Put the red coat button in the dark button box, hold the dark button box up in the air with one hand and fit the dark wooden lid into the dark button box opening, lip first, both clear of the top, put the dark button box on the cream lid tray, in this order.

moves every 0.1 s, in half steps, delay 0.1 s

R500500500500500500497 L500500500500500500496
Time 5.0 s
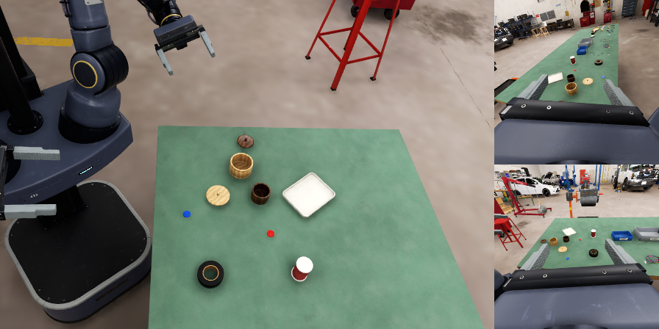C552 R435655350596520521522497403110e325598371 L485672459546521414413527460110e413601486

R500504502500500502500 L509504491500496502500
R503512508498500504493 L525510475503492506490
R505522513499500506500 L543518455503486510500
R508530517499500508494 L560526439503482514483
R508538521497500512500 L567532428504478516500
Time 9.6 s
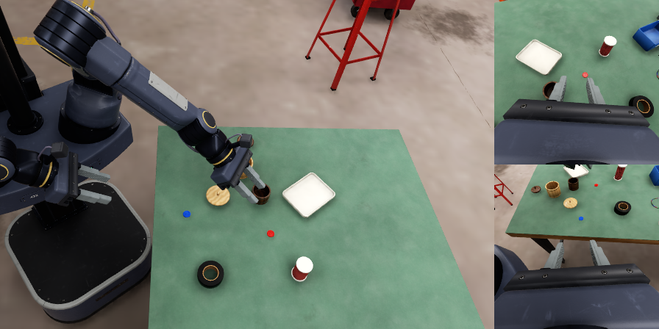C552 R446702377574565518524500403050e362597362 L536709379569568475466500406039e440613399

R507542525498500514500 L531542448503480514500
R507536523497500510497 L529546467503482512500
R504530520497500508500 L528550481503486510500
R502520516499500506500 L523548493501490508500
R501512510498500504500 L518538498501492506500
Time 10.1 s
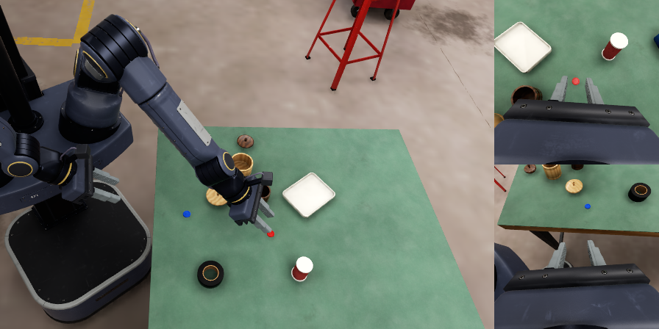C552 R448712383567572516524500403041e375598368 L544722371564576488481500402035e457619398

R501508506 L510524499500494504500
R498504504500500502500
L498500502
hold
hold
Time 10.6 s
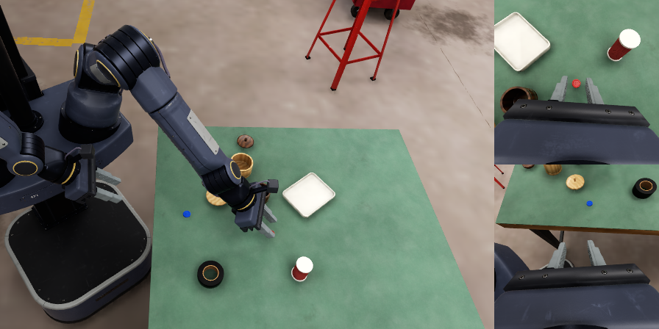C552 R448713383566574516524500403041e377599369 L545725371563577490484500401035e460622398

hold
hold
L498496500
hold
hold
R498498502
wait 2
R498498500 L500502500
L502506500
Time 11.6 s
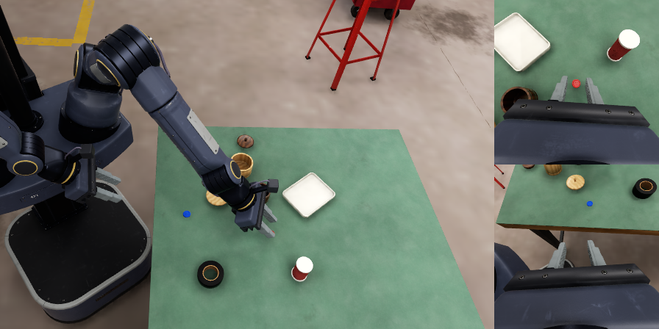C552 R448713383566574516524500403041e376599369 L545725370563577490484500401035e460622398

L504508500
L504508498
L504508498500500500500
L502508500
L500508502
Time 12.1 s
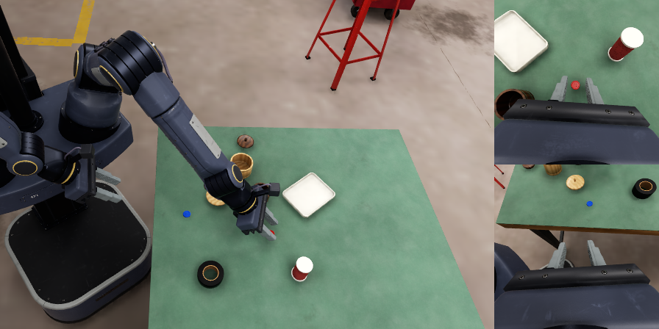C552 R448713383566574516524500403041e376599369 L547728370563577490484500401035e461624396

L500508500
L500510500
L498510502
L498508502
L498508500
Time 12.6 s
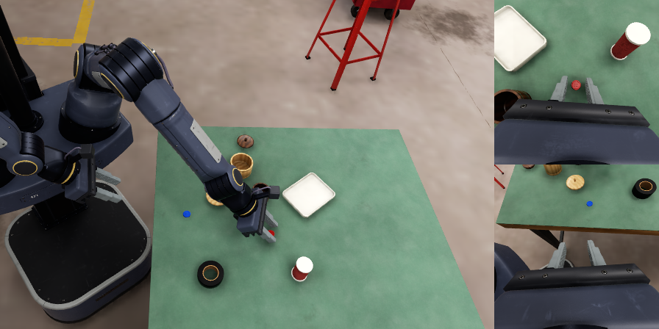C552 R448713383566574516524500403041e376599369 L547731370563577490484500401035e461626394

L498510500
L498498500
hold
hold
hold
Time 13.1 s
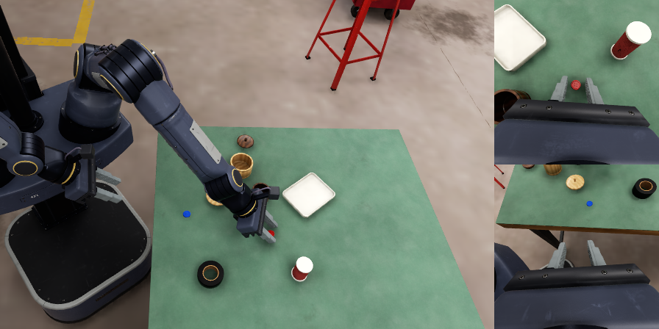C552 R448713383566574516524500403041e376599369 L547731370563577490484500401035e461626394

hold
hold
hold
L498498500500500500465
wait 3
L498498502
hold
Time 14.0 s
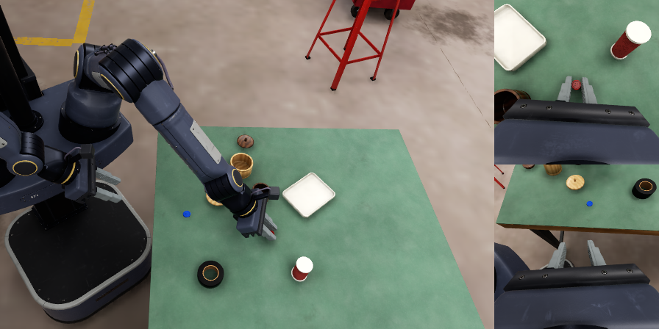C552 R448713383566574516524500403041e376599369 L547731370563577490484500401019e462626395

hold
hold
L498476502
L497456506500498500500
L485446528502488496500
L473452549501476492500
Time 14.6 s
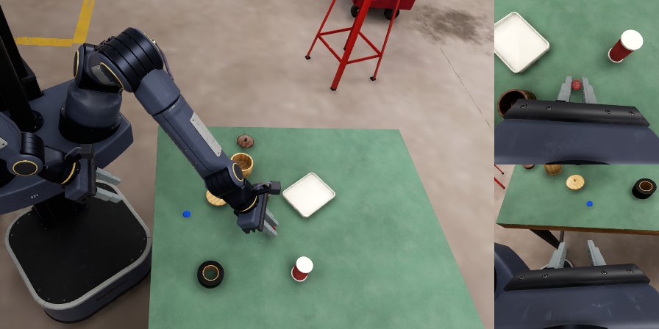C552 R448713383566574516524500403041e376599369 L546724372564577492488500401019e459621398

L464462560501470488500
L463472568503468488500
L465480568503468488500
L465484570503466488500e437512473
L468488562501468488500e451514477
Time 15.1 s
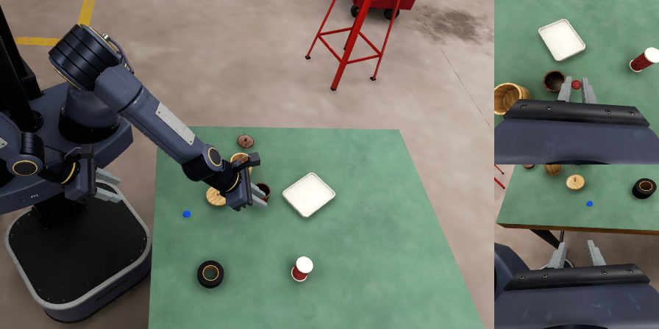C552 R448713383566574516524500403041e376599369 L537716389571569512516501401019e439621391

L471494551501472488500e466514482
L482504534501480492500e480518482
L494512517502486496500
L498510504
hold
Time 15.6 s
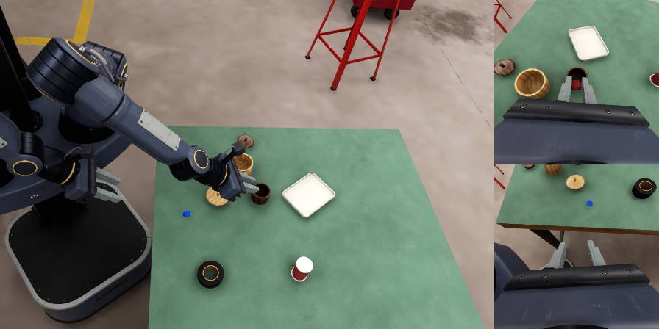C552 R448713383566574516524500403041e376599369 L533718397572565525533500405019e434625387

hold
L517504506
L535510510
L535518510
L521518506500500498540
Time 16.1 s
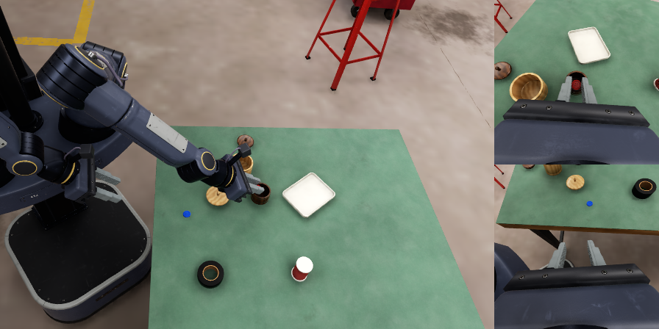C552 R448713383566574516524500403041e376599369 L538720398572565525532500405019e440627386

L506510503500500498540
L500502502500500500540
L498498502500500500540
L498498502500500500539
hold
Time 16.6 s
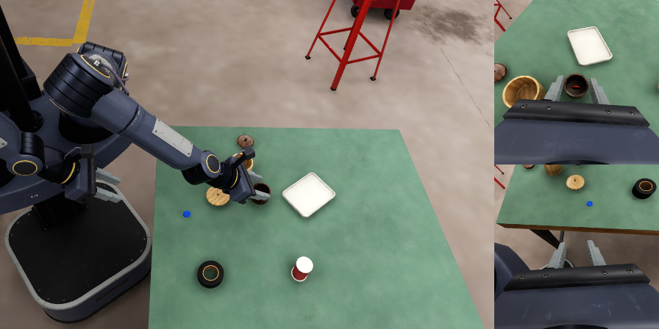C552 R448713383566574516524500403041e376599369 L539721399572564525533500405059e440629384

hold
hold
hold
hold
L496518498500500500493
L494534499500500500487
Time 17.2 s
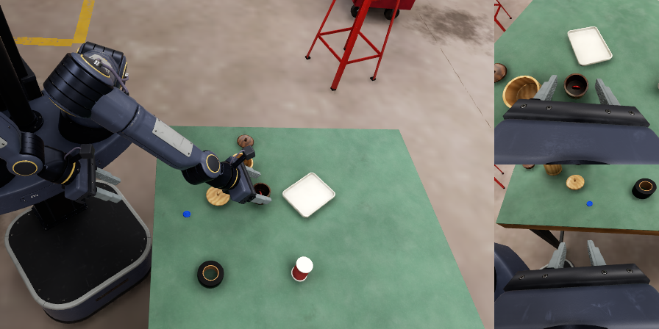C552 R448713383566574516524500403041e376599369 L539723399572564525533500405075e440630384

L496538498
L498530500
L498518502
hold
hold
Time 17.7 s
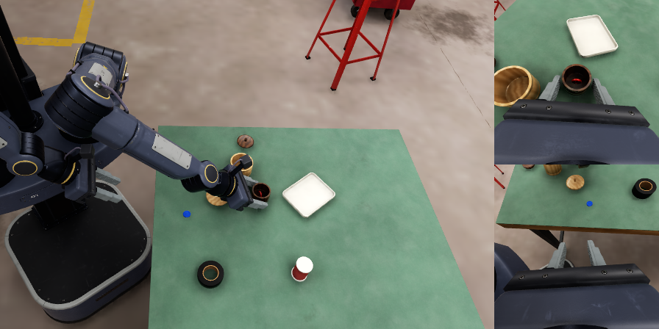C552 R448713383566574516524500403041e376599369 L539730398572564525533500405062e440637380

L498498500500500500460
L498498500500500500460
L498498500500500498460
hold
L498498502500500500500
L500498502500500500460
L500498502500500500490
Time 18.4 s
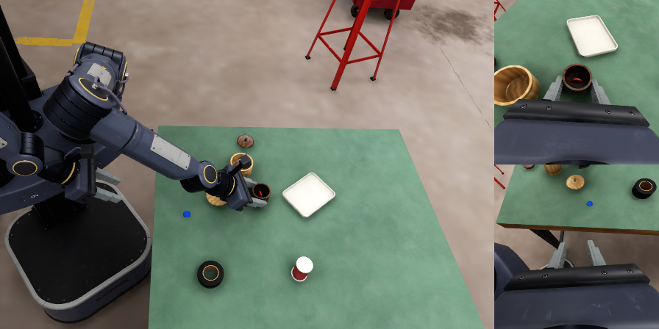C552 R448713383566574516524500403041e376599369 L539729398572564525533500405051e440637379

L498498500500500500490
L498498500500500500490
hold
hold
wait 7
Le513488509
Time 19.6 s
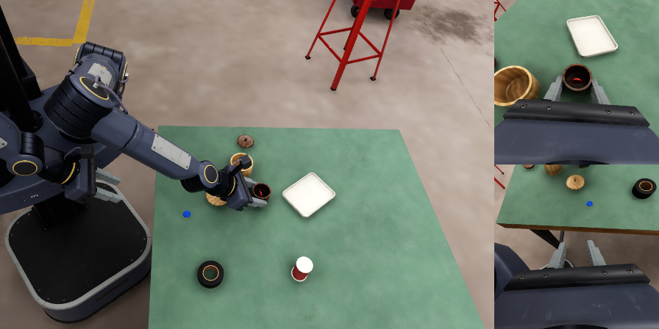C552 R448713383566574516524500403041e376599369 L539729398573564525532501405051e440637379

Le522480516
Le524478519
Le528476521
Le533472527
Le537470530
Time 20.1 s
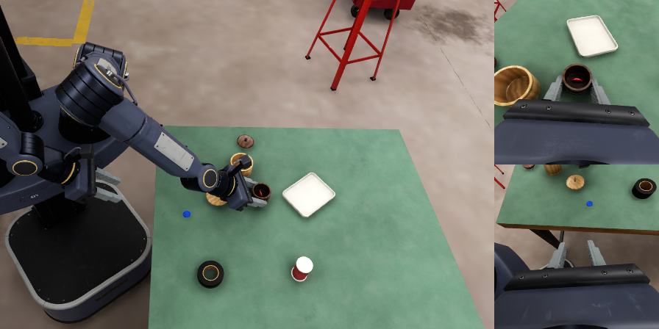C552 R448713383566574516524500403041e376599369 L539730398572564525533501405051e447631385

Le544470537
Le551470543
Le553472547
Le556476550
L500498500e556480552
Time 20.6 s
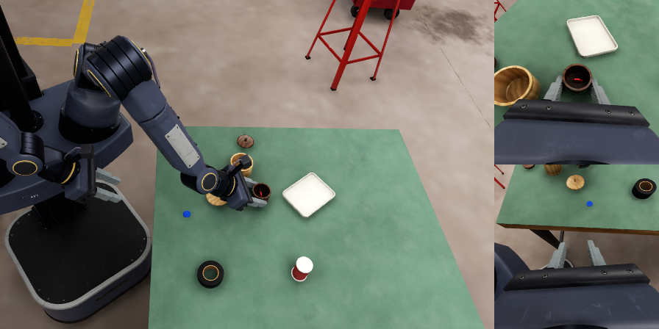C552 R448713383566574516524500403041e376599369 L539730398572564526533501406051e460623396

Le556486552
Le556490552
Le556494554
L498496500e554500554
Le552504553
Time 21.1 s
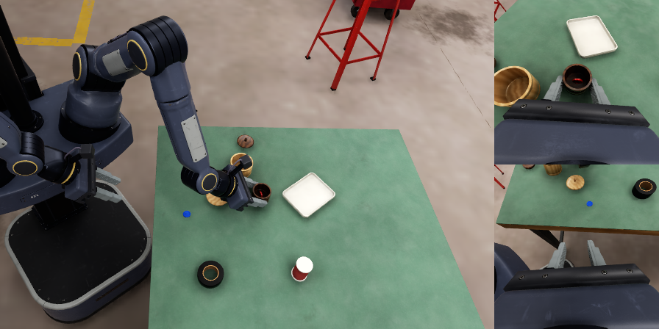C552 R448713383566574516524500403041e376599369 L539730398572564526533501406051e475621411

Le550510551
Le550514549
Le548518549
Le546522549
L500498502e543524548
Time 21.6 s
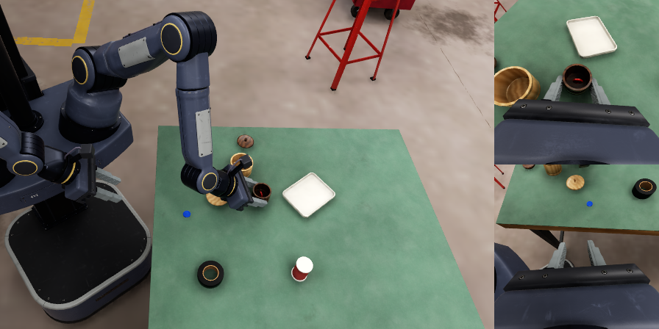C552 R448713383566574516524500403041e376599369 L539730398572565526533501406051e487625424

L500480502500502498500e527508543
L500460502500504498500
L507452505500514500500
L515458508500528500500
R511500513 L520466514500536500500
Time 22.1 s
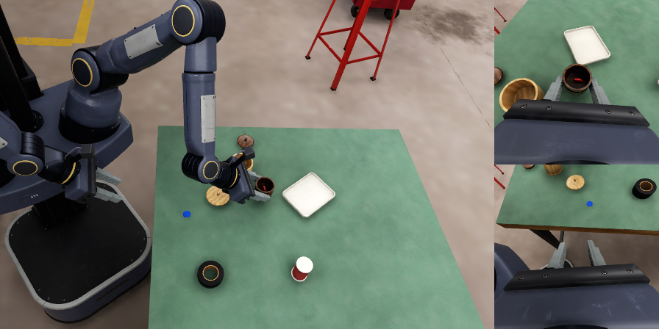C552 R448713383566574516524500403041e377599369 L541721399575564517522500402051e488621436

R529500529e529502543 L520472516500536500500
R551502547e544506574 L520474516498536500500
R567502561e552512587 L520476514498538500500
R578502570e552518593 L520476514500540500500
R580500572e547522585 L519478512500538498500
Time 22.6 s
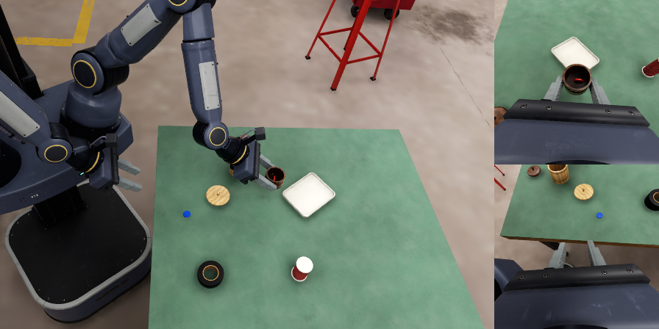C552 R463713396565574516524500403041e388601387 L547715403576564490487500401051e482613451

R582500574e544526570 L517480512500538498500
R580500572e540530554 L515480512500538500500
R580502574 L516478514500538500500
R578502572 L515478512500536500500
R580500572 L515480512500538500500
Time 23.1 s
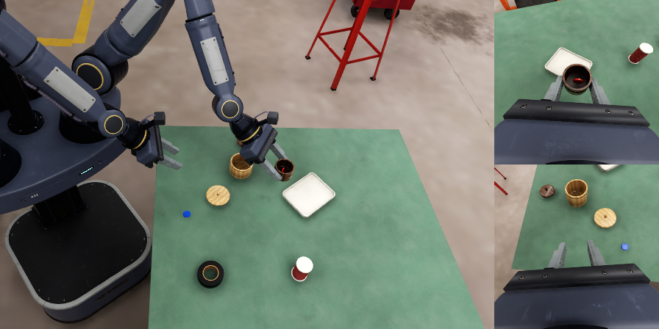C552 R485714416565574516524500403041e399609401 L552710407568564465454500411051e478611464

R580500570 L515480512500538500500
R580502572 L514480515500538500500
R580502572 L514480515500538500500
R578502570 L516478516500538498500
R573502564 L516478516500538498500
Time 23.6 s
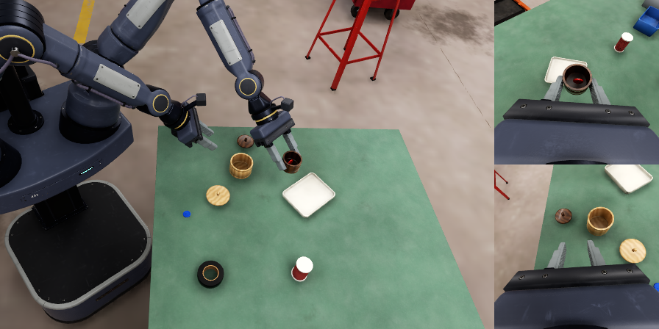C552 R507716436565574516524500403041e413622404 L556705411551565444426500433051e479620486

R566506555 L514480517498536500500
R563512545 L512480515498534500500
R548518531 L509484511500526498500
R532520515 L505488508500518498500
R517514504 L500492504500510500500
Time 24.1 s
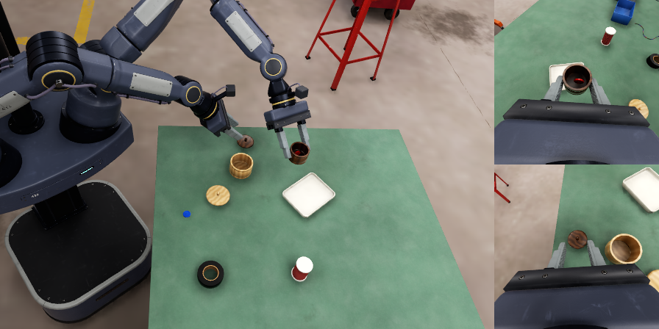C552 R523720447565574516524500403041e423638406 L560701414535564432411501455051e482631498

R504506502
hold
hold
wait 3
R496496498
hold
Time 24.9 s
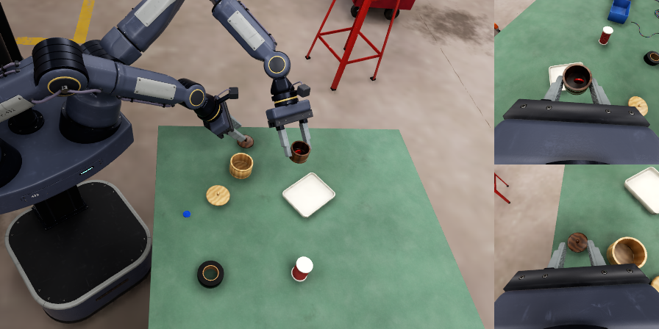C552 R523721447566574516524500403041e424639406 L560701415533564431410500456051e482632498

hold
hold
R510508503500500500493
R525518505500500500484
R529526507
R523526506500500498479
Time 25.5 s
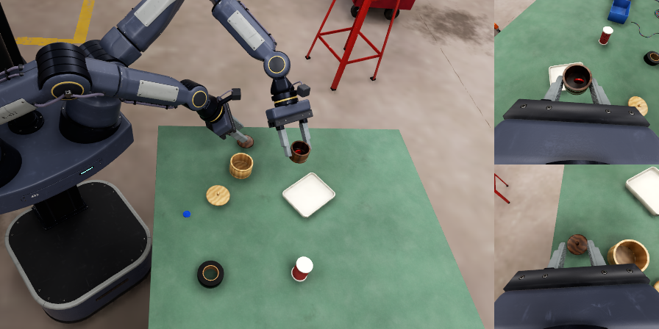C552 R527723447565574516524500403041e427645406 L560701415534565431410500456051e482632498

R514524502
R506516501
R500508502
R496502502500500500500
hold
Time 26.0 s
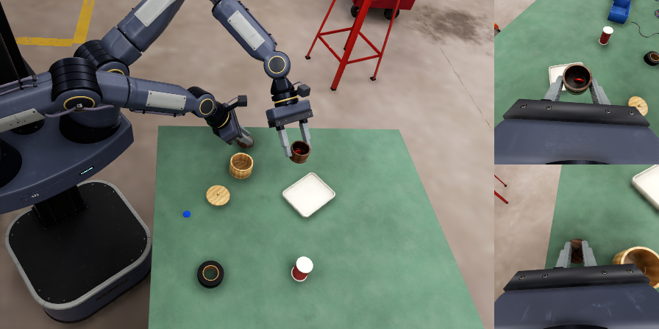C552 R530728448566573516524500403020e429650406 L560701415533564431410500456051e482632498

R498498500500500500480
hold
hold
hold
hold
hold
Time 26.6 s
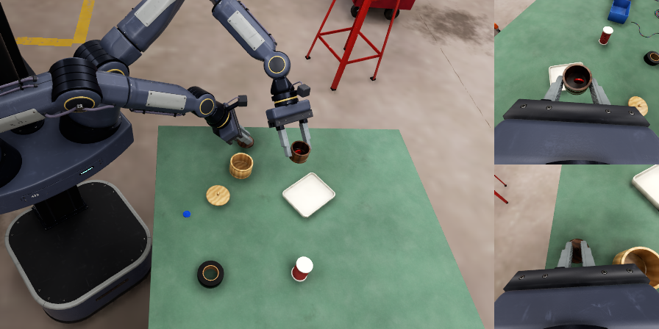C552 R530728448566574516524500403008e429650406 L560701415533564431410500456051e482632498

hold
hold
R477486496
R455472491
R432456483
R419448475500498500500
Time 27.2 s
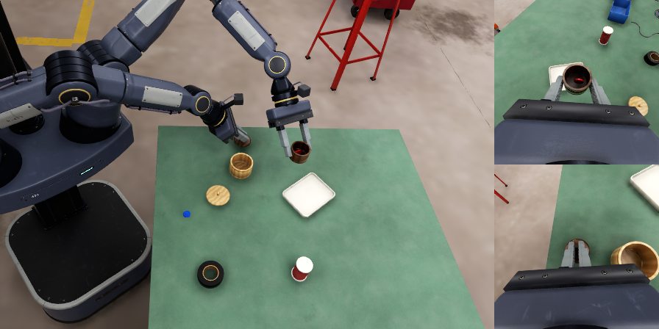C552 R524725447566573516524500403007e424639406 L560701415533564431410500456051e482632498

R421436462502494498500
R436432447502488498500
R464434429504480496500
R491438418505474493500 L494500499500502500500
R511444414505470491500e502522317 L474504499500508500500
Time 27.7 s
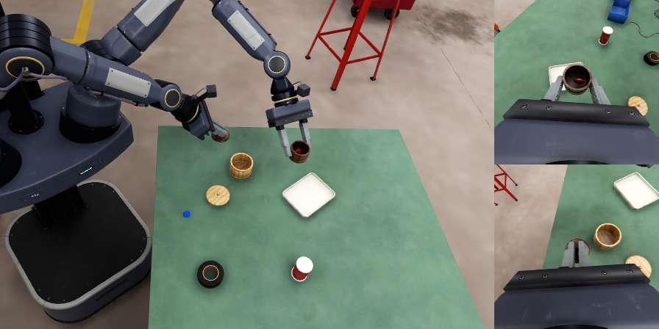C552 R509708433566571525534501406007e414621384 L560701415533564431410500456051e482632498

R523442411505470489500 L446510500500514500500
R527444415505470489500 L415516499500522500500
R530448420505470489500 L397520497498526500500
R538460440507472491500 L393520498498528500500e474518541
R542476465507476491500 L399520497500528500500e478518535
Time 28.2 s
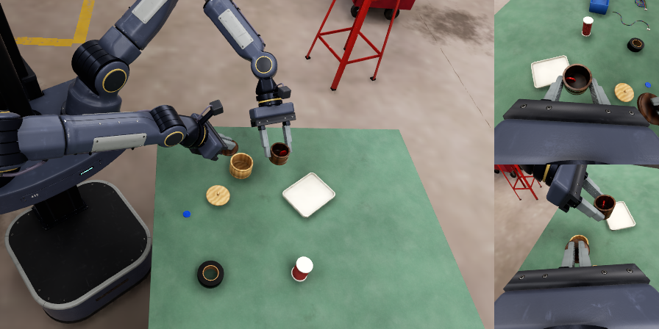C552 R516694411562564545559500419007e415642344 L541705414521564426404500472051e476633507

R542496499503484494500 L425516498500522500500
R537508522502490496500 L450510499500514500500
R530512531 L472504499
R523510524500498498500
R512504515500498498500
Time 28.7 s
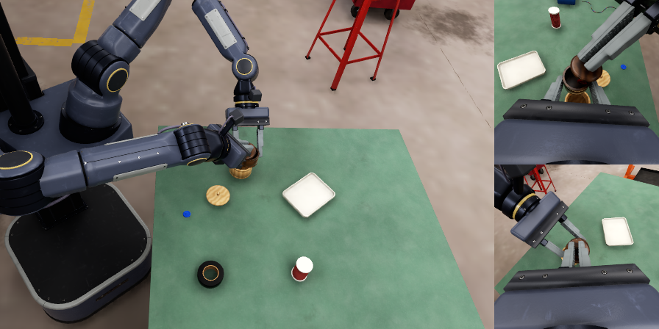C552 R527695413558561554568501426007e422654348 L527708413511564424401501486051e473635510

hold
R496498500
hold
hold
R498502500
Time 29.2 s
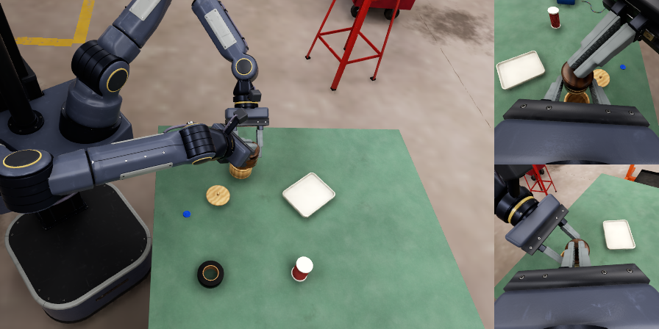C552 R528696414558560555568500427007e423655349 L527708413511564424401500486051e473635510

R500506500
R498506500
R496504500
R496502498
R496500498
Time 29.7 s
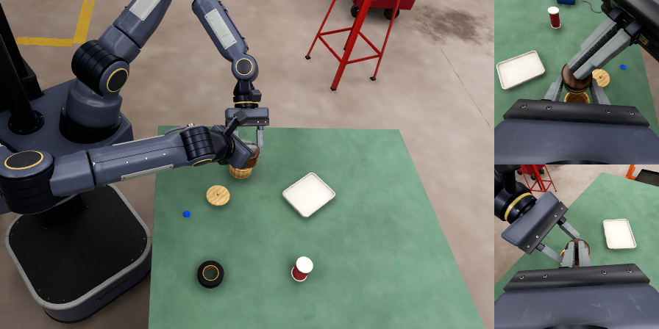C552 R528697414558560555568500427007e423656349 L527708413511564424401500486051e473635510

R494500497
R492500497
R494500497494500505500
R496502498489500511500
R498506500484500516500
